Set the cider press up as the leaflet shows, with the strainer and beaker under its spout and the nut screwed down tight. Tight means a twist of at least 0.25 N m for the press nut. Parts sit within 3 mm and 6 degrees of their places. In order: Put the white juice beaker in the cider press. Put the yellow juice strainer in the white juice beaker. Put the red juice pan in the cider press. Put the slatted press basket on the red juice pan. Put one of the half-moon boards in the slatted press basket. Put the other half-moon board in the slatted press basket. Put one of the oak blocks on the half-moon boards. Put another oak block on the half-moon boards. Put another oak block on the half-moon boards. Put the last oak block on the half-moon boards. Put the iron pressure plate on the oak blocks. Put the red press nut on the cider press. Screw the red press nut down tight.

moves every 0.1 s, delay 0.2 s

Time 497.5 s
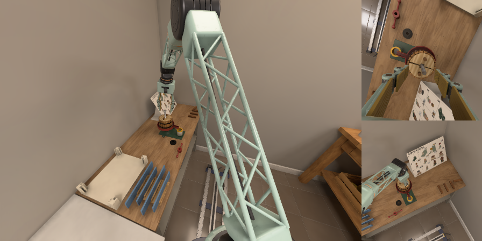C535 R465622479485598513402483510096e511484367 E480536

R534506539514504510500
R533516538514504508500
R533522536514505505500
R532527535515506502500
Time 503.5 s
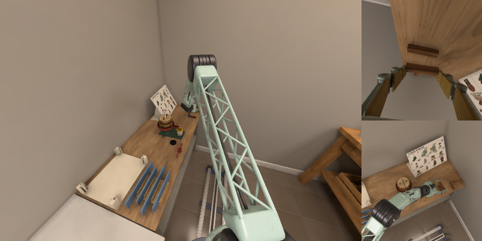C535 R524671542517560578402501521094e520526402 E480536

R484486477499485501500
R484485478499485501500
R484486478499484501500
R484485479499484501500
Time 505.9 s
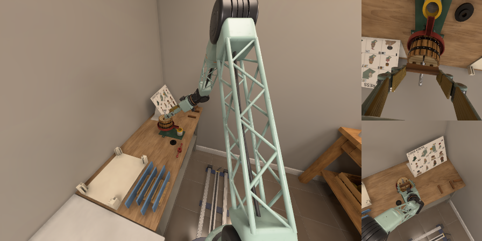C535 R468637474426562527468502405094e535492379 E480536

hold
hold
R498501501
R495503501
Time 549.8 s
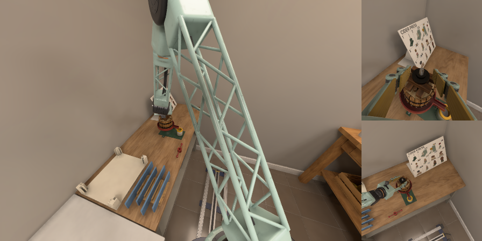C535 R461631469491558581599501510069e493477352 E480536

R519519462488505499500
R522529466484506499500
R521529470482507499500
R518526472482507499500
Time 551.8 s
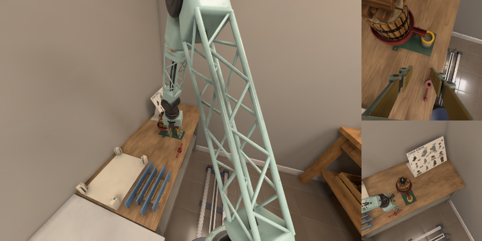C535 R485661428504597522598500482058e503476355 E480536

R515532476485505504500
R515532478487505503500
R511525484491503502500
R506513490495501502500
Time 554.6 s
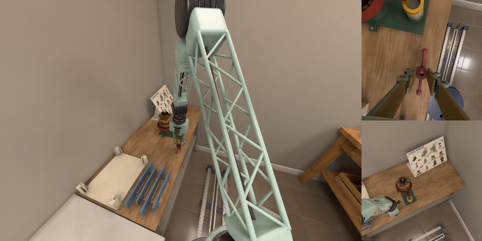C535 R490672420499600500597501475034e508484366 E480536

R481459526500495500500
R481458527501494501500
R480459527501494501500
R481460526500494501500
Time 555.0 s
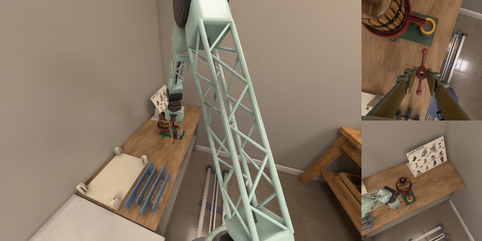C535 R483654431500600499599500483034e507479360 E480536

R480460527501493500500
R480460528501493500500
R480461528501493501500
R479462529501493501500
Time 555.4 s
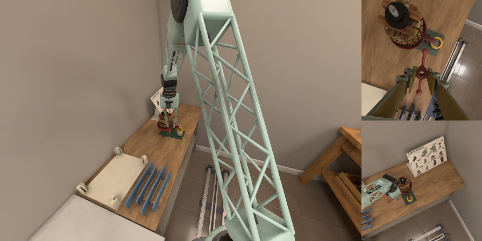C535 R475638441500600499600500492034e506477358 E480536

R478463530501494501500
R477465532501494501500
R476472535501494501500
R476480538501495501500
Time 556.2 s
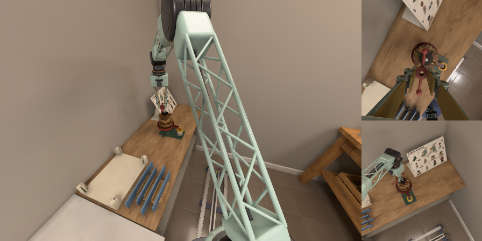C535 R457615470500600498600500509034e498488367 E480536

R510506507
hold
hold
hold
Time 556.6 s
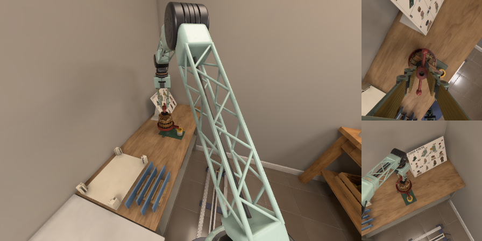C535 R460620477499600499599501510034e499494374 E480536

hold
hold
R501500500
hold
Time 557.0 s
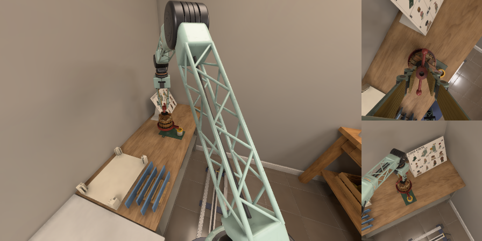C535 R460620477499600499600501510034e499494374 E480536

hold
hold
R500501500
R500504501
R500505501
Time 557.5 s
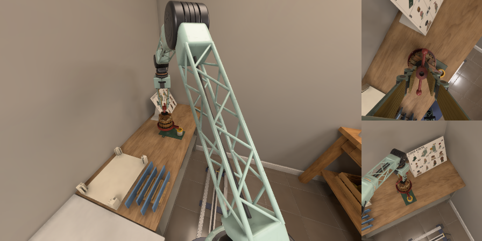C535 R460620477499600499600501510034e499494374 E480536

R500505500
R500504500
R500504500
R500503500
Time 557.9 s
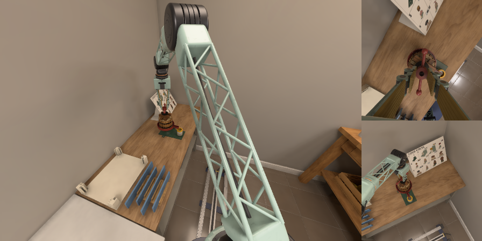C535 R460622477499600499600501510034e499495374 E480536

R500503500501503500500
R500502501501517500500
R500502501500533500500
R500502501500540500500
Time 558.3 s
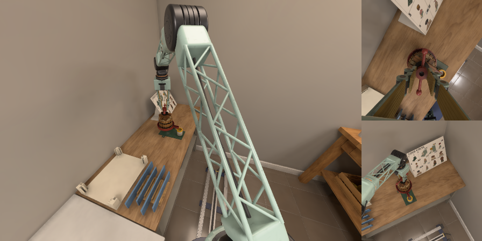C535 R460624477499600499600501505034e499495375 E480536

R500502501500540500500
R500502501500539500500
R500502501500539500500
R500502501500539500500
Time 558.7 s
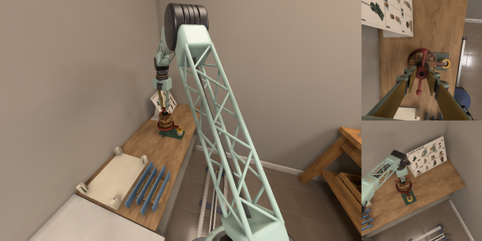C535 R460624477499600500586501448034e499495375 E480536

R500502501500540500500
R500502501500540500500
R500502501499539500500
R500502501499539500500
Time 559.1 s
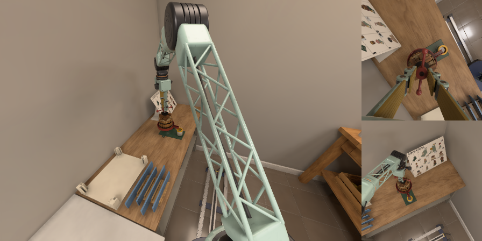C535 R460624477499600500541501409034e499494374 E480536

R500502501499539500500
R500502501500539500500
R500502501499540500500
R500502501499540500500
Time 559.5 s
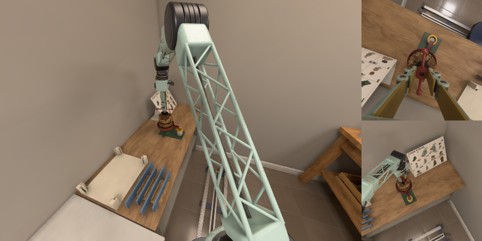C535 R460624476499600500483500401034e499494374 E480536

R500501501500539500500
R500501501500533500500
R500501501500517500500
R500501501500505500500
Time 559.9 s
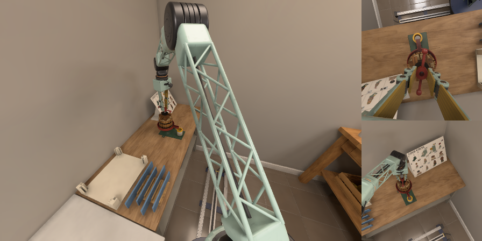C535 R460624476499600500431500428034e499494374 E480536

hold
hold
R500502501500500500512
hold
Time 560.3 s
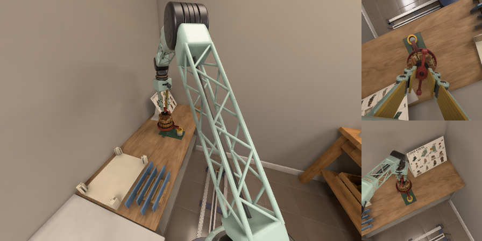C535 R460624476499600500424500435034e499494374 E480536

hold
hold
R500497500
R500492500
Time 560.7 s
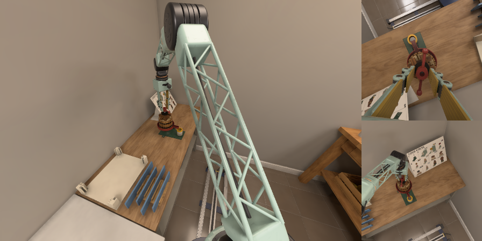C535 R460625476500600500424500435046e499495374 E480536

R500487500
R500485500
R503489506499500500460
R511497522499500500460
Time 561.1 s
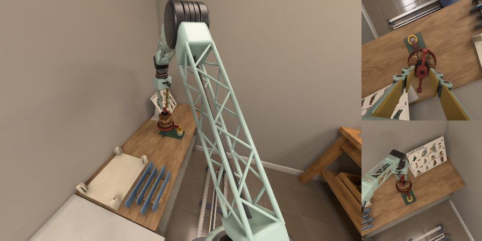C535 R460620477499600501424500435046e499493373 E480536

R519507530500500500460
R525515519500500500462
R525516498
R521514477
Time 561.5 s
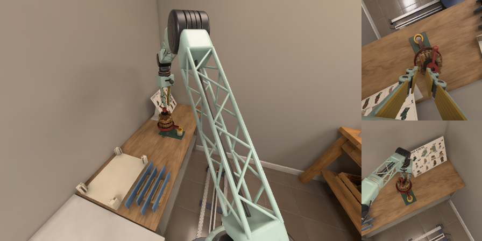C535 R467621485500600499424499435010e502499379 E480536

R511510461
R494503453
R476500458
R461500472
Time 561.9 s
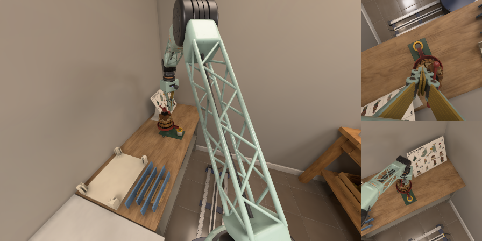C535 R472626474499600501424499435000e505492374 E480536

R452501490
R451501512
R462502530
R478502545
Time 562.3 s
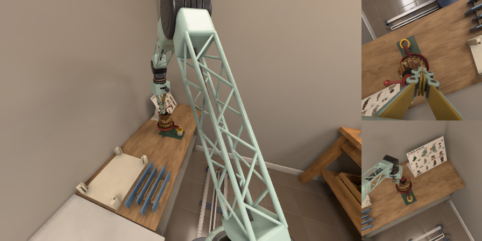C535 R453626466500600501424501435000e495489368 E480536

R498502549
R520502546
R537502535
R547502517
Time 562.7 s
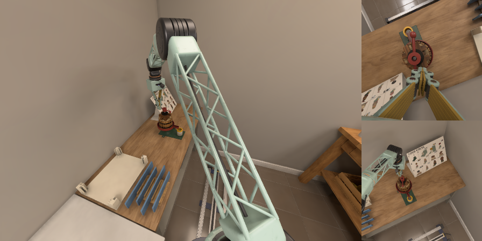C535 R451626484501600498424500435000e492506381 E480536

R549501494
R542499473
R526500460
R506498452
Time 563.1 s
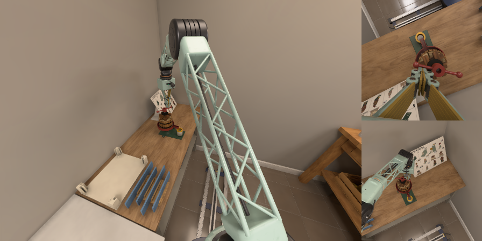C535 R470627483499600500424499435000e504498379 E480536

R485498454
R466500464
R455501482
R450501504
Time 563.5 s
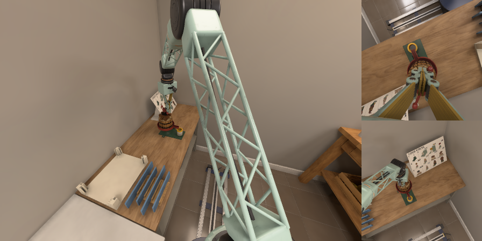C535 R465627465499600502424500435000e502485366 E480536

R456501524
R471502541
R490503549
R512502549
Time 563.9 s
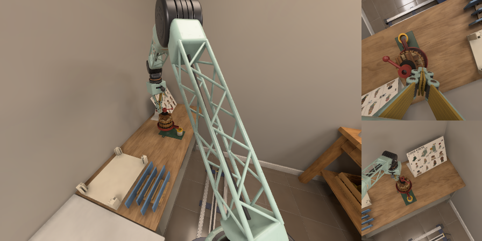C535 R448627473501600500424501435000e491496373 E480536

R530502539
R542502525
R549501503
R546498481
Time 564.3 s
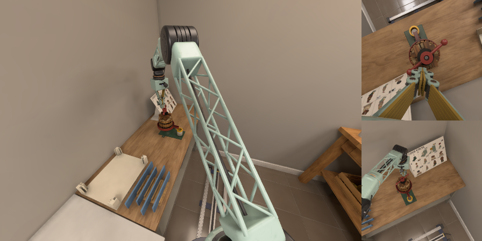C535 R456628488501600499424500435000e493507383 E480536

R534499464
R515499454
R494499453
R472500460
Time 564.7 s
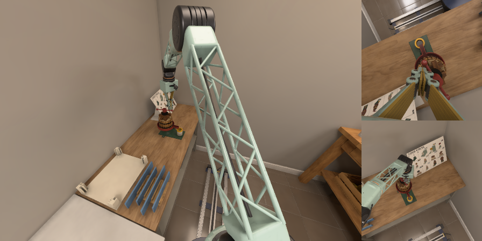C535 R472628475498600501424499435000e505491373 E480536

R460500473
R450501495
R453501516
R464502535
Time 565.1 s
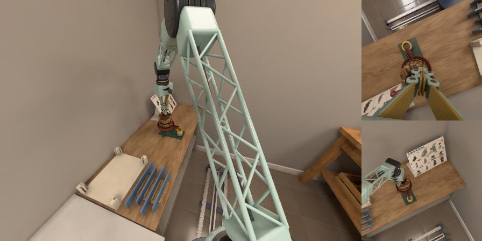C535 R460628464499600502424501435000e501486366 E480536

R481502546
R503503550
R523502545
R539502531
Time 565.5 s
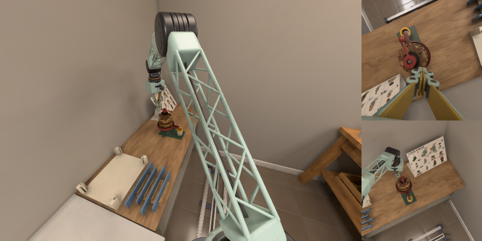C535 R449628481501600499424500435000e491504379 E480536

R547502513
R548500490
R539499471
R522499456
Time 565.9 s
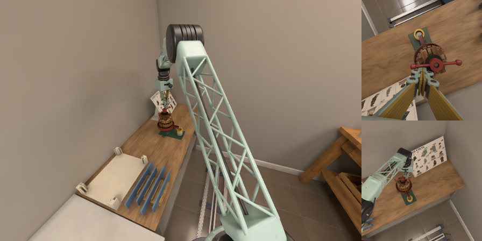C535 R467629487499600499424499435000e501502382 E480536

R502498452
R480499456
R465500467
R453500486
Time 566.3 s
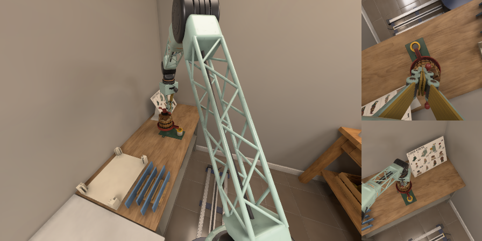C535 R470629470498600502424500435000e505489371 E480536

R455501500
R475502504
R493501501
hold
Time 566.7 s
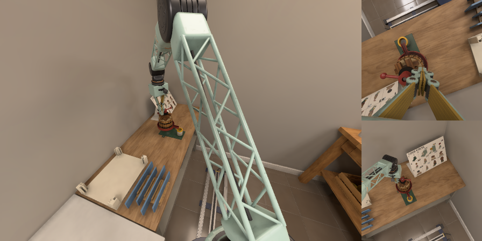C535 R453629464501600501424501435000e494490367 E480536

hold
hold
hold
R500499501
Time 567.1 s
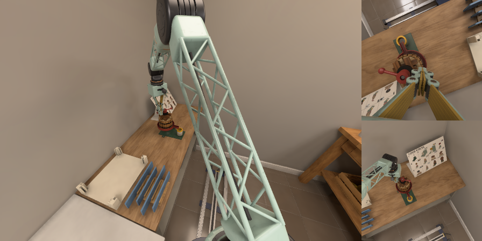C535 R453629464500600500424500435000e494490368 E480536

hold
hold
hold
R488500516
R479500531
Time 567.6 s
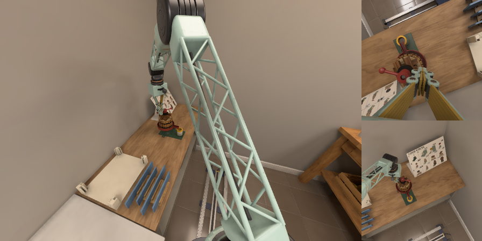C535 R453629465500600500424500435000e495490368 E480536

R483502539
R496501538
R507500533
R511502527
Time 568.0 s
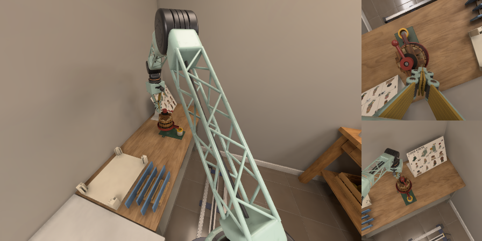C535 R447629477500600499424500435000e490503379 E480536

R513502520
R514501514
R513500508
R510500505
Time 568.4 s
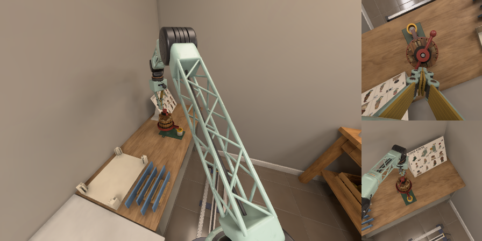C535 R452629487500600499424499435000e493508384 E480536

R508500504
R506500502
hold
hold
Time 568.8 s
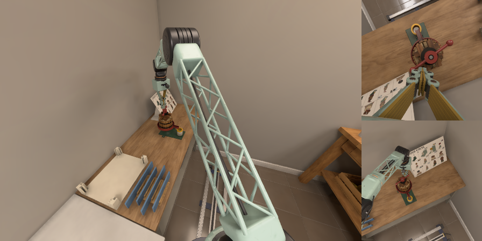C535 R455629490499600500424499435000e495508384 E480536

hold
R506499502
R510499502
R512500502
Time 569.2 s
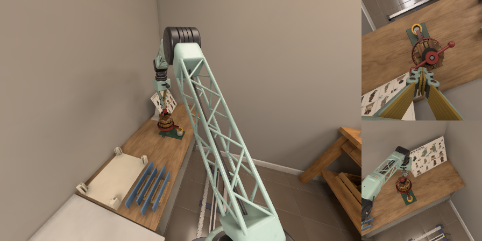C535 R456629490499600500424499435000e496508384 E480536

R511500502
R510500502
hold
hold
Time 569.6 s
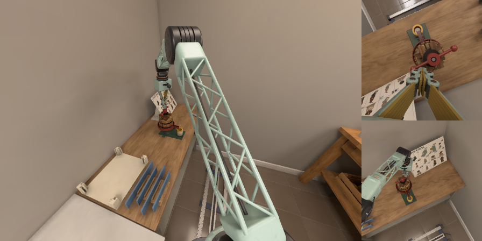C535 R458629490498600500424499435000e497507384 E480536

hold
R500499501
R493495500
R493482500
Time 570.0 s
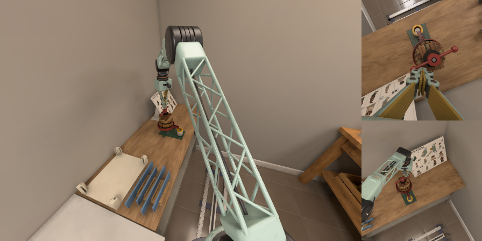C535 R458629490498600500424499435000e498507384 E480536

R497467498500500499540
R503458490500500500540
R507458480500500500540
R511462469500500500540
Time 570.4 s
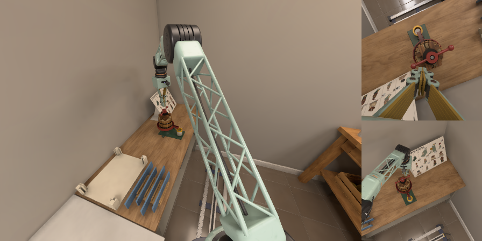C535 R456619489499600500424500435000e497502380 E480536

R513469461499500499540
R515479457498500499540
R515487457498500500540
R514494462498500500539
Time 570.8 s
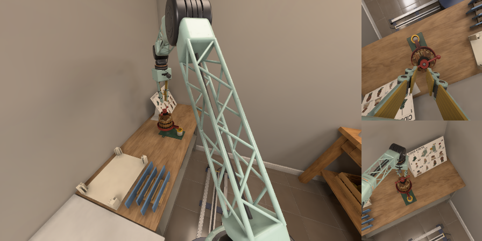C535 R461604475499600502424501435044e502484365 E480536

R512497468
R506499482
R502500493
hold
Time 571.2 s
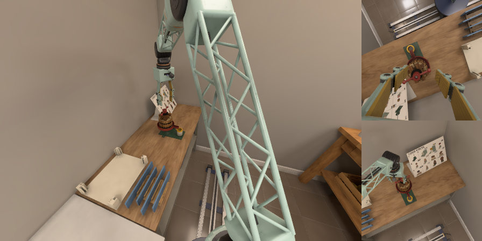C535 R467602461499600502424500435090e506475355 E480536

hold
hold
hold
R500501500
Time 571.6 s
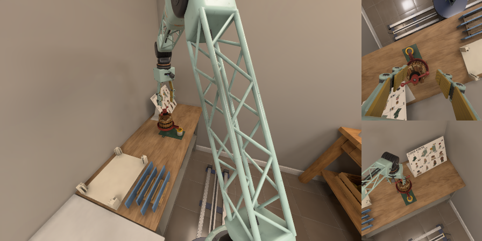C535 R467601459499600501424500435090e506475355 E480536

R499501500
R499501500
hold
hold
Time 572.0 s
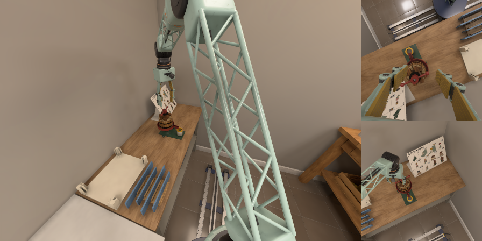C535 R467602459499600500424499435090e506475355 E480536

hold
hold
hold
hold
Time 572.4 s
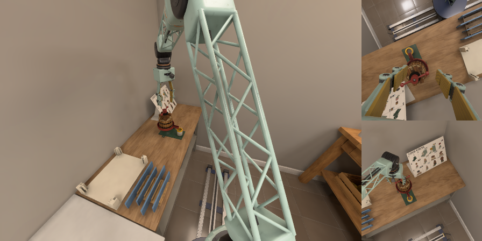C535 R467602459499600500424499435090e506475355 E480536

hold
hold
hold
hold
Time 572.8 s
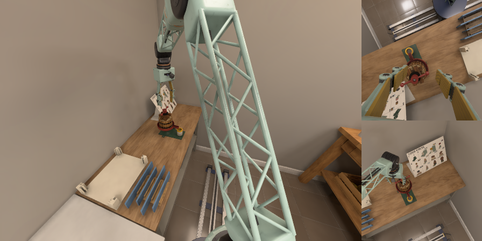C535 R467602459499600500424499435090e506475355 E480536

done
